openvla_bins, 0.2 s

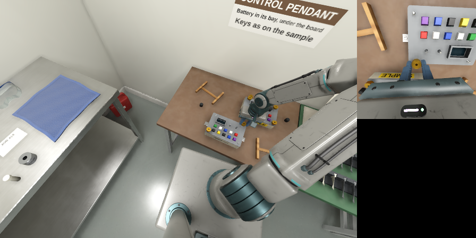R 363 23 793, 0 47 88, -94 -29 16, 25. Base. Camera 784, 0 -47 -88

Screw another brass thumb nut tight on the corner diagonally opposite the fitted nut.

129 130 130 128 128 128 43 128 128 128
